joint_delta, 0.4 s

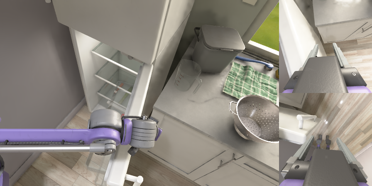R joints -20 28 57 -3 81 20, 505 1 1107, 0 0 -100, 0 -100 0, 80. L joints 1 26 79 -31 64 66, 619 304 1036, 29 47 -83, 85 -53 0, 50. Torso joints 250. Camera 488 1 1685, 10 58 -81, 99 -1 11

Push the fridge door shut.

R500497501500499500500 L504423543500497500499
